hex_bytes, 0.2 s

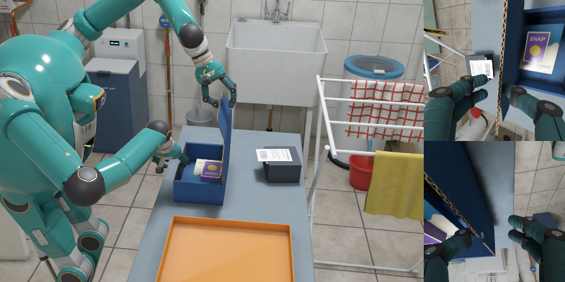R -110 830 1246, 13 82 56, -97 -1 23, 39, tips 0 -29 145, 12 27 146, -12 27 146. L 53 622 1270, 45 89 -6, -88 45 11, 18, tips 0 19 145, 12 -17 147, -12 -17 146. Base. Camera 902, 1 51 86, 100 -2 0

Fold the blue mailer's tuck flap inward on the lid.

81D7DD7E67F67F27F6B928007D98028007CF7FF8007C87FF800800800800800800E008008157FE8008397FF800835801800800800
